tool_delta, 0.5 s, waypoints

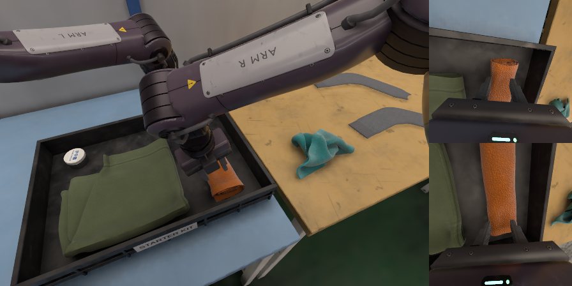R 1 449 297, 24 96 13, 88 -28 39, 42. L -80 449 486, 25 96 11, 88 -28 38, 40. Base. Head 0 49. Camera 525, 0 76 66, 100 0 0

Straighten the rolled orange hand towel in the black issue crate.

R496514477513500500505 L505513477512500500505 B500500501
